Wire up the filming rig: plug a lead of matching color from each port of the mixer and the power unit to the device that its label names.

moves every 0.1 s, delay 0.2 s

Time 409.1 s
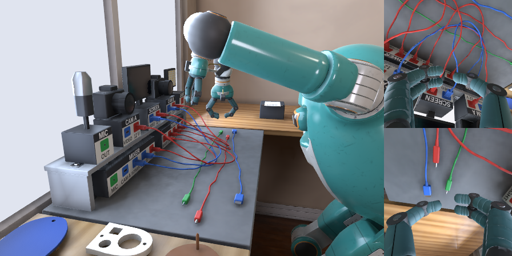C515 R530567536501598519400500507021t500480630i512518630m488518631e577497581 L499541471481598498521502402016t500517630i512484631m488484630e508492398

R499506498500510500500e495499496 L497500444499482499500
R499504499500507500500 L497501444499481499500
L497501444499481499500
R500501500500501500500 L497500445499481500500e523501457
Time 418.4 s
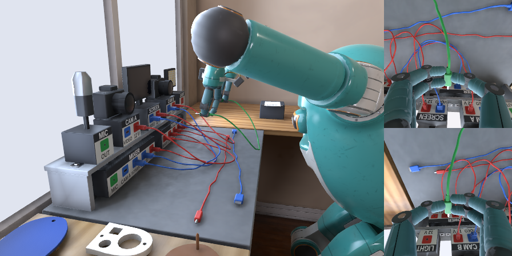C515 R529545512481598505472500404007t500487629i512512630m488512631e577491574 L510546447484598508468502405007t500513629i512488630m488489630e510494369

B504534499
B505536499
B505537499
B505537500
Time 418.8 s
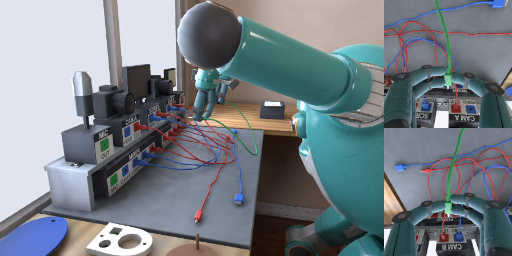C515 R524545500481598505471500404007t500487629i512512630m488512631e572491561 L504546435484598508468503405007t500513629i512488630m488489630e504494357

B505537500
B505536499
B504535499
B504532500
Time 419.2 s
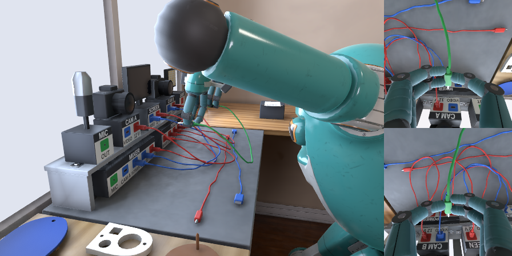C515 R517545485481598505471500404007t500487629i512512630m488512631e565491546 L498545420484598508468503405007t500513629i512488630m488489630e497494342

B504529500
B503525499
B502522499
B502518500
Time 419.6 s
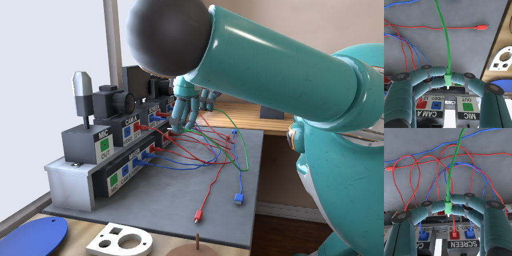C515 R511545472481598505471500404007t500487629i512512630m488512631e560491533 L492545407484598508468503405007t500513629i512488630m488489630e491494329

B502513500
B501508500
hold
hold
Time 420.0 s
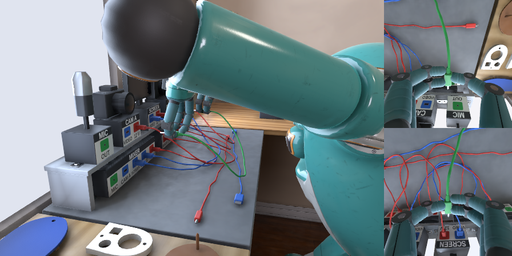C515 R508545464481598506471500404007t500487629i512512630m488512631e557491526 L489545399484598508468503405007t500513629i512488630m488489630e488494322

hold
hold
hold
hold
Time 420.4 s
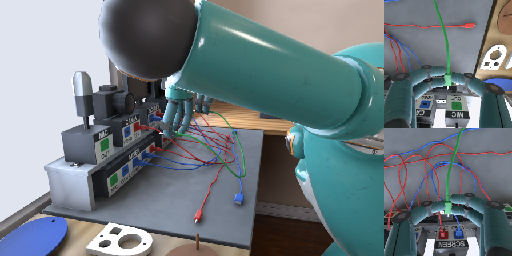C515 R508545464481598505471500404007t500487629i512512630m488512631e557491525 L489545399484598508468503405007t500513629i512488630m488489630e488494321

hold
hold
R496500500 L494508501
R492500501 L487517502
R488501502 L479527504
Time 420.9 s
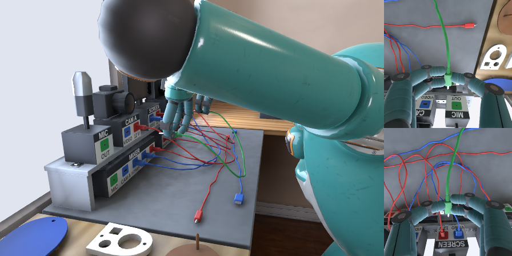C515 R508545464481598505471500404007t500487629i512512630m488512631e557491525 L489545399484598508468503405007t500513629i512488630m488489630e488494321

R487501502500499500500 L474533505500499500500i500519486m500518490
R489500501 L473534506
R493500501 L473533506
R497500501 L476530506
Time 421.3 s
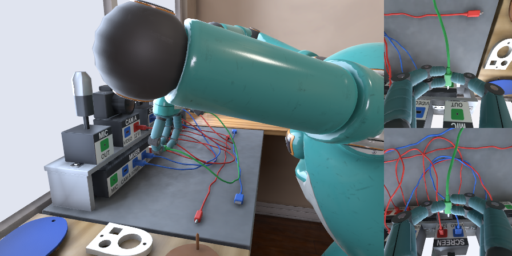C515 R504546465481598505471500404007t500487629i512512630m488512631e555492525 L481556401484598508468503405007t500513630i512488630m488489630e486501322

L479527505e496512506
L482523505
L484521504
L488517503
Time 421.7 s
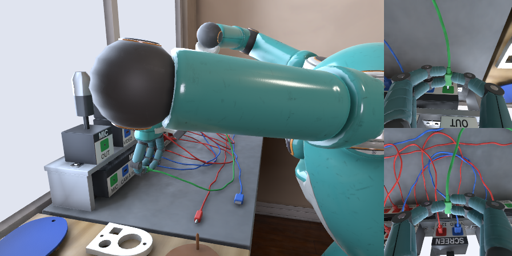C515 R502546465481598505472500404007t500487629i512512630m488512631e554492524 L470569404485598508469503405007t500513630i512489629m488489631e483508325

L492512502
L496506502
hold
hold
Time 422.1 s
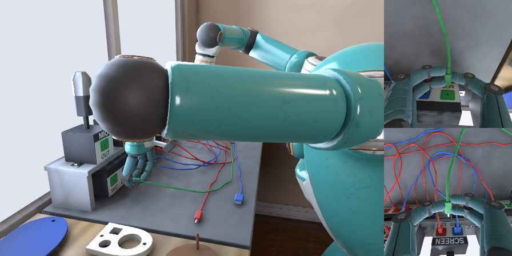C515 R502546465481598505472500404007t500487629i512512630m488512631e554492524 L465576405484598508468503405007t500513630i512489629m488489631e482512327

hold
hold
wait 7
L494500501500499501500
L488501503500498501500
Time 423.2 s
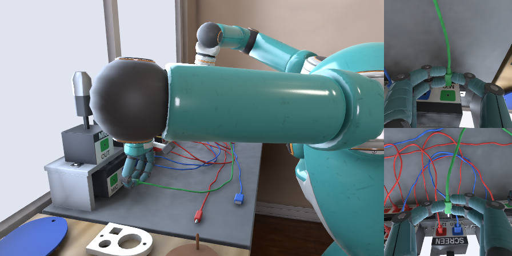C515 R502546465481598505472500404007t500487629i512512630m488512631e554492524 L464577405484598508469503405007t500513630i512489629m488489631e482512327

L488501504500498501500
L490501503
L492500502
L493500502501500501500
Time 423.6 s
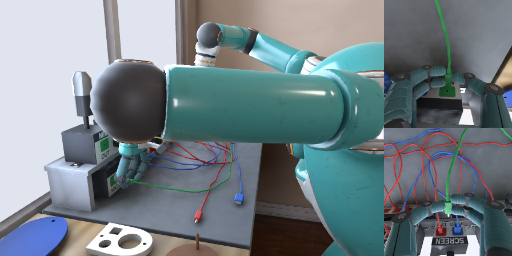C515 R502546465481598505472500404007t500487629i512512630m488512631e554492524 L460577407483598508471502404007t500513630i512489629m488489631e481513329

L494500502
L494500501
L493500501i500518487m500518488
L492501502
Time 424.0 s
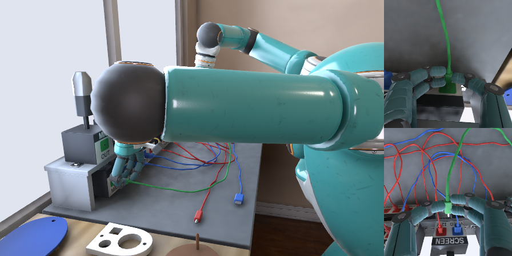C515 R502545465481598505472500404007t500487629i512512630m488512631e554492524 L457577407482598509471503404007t500513630i512489629m488489631e481513330

L492501502
L491501501
L490501502
R498501500 L490501502
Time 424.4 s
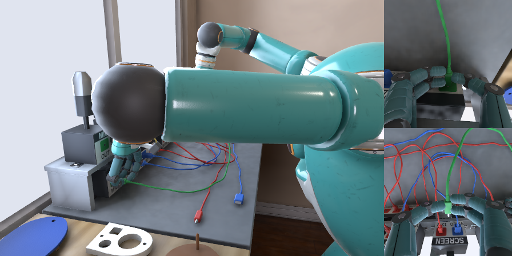C515 R502545465481598505472500404007t500487629i512512630m488512631e554492524 L456577408482598509470503405007t500513630i512489629m488489631e481514331

L492501501
hold
L495501500
L497500500
hold
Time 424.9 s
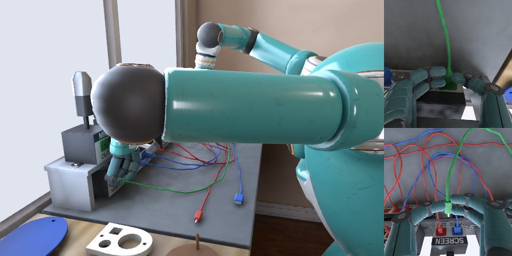C515 R502545465481598505472500404007t500487629i512512630m488512631e554492524 L455577408482598509471503404007t500513630i512489629m488489631e481514331

hold
L497500500
hold
Lt500484490i500514492m500514492
L499500500t500494497i500505498m500505498
Lt500501500i500499500m500499500
Lt500502500i500498500m500498500
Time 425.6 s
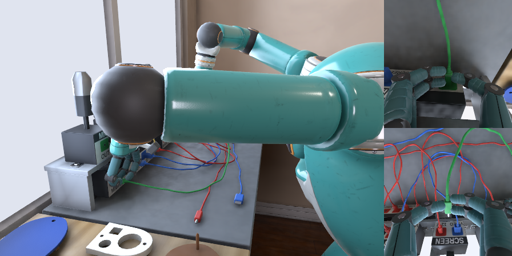C515 R502546465481598505472500404007t500487629i512512630m488512631e554492524 L455577408482598509471503404007t500513630i512489629m488489631e481514331

Lt500503500i500496500m500497500
Lt500504500i500496500m500496500
Lt500509499i500490500m500490499
L501500500t500507500i500493501m500492500
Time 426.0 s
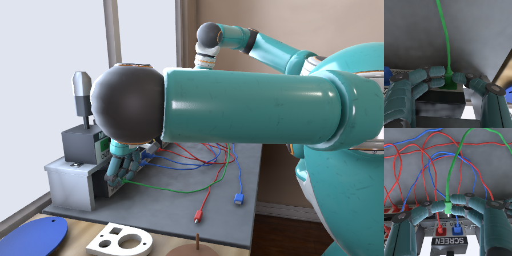C515 R502546465481598505472500404007t500487629i512512630m488512631e554492524 L455577408482598509471503404012t500516630i512487630m488487631e481514331

L502499500t500504500m500495500
Rt500520486i500482487m500481488 L503494499t500501500
L506488498e502489496
L511483497e503487493
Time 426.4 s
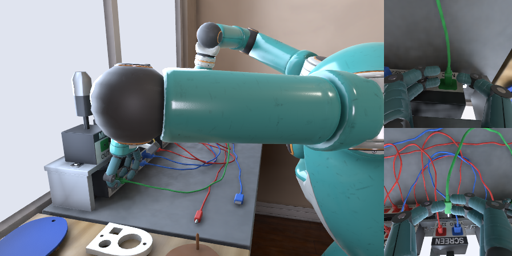C515 R502546465481598505472500404007t500487629i512512630m488512631e554492524 L455577408482598509471503404027t500523630i512479630m488479631e481514331

R500499498 L516480495
R496499488 L524478492
R492499476 L530477488
R487498462500499499500 L526478477
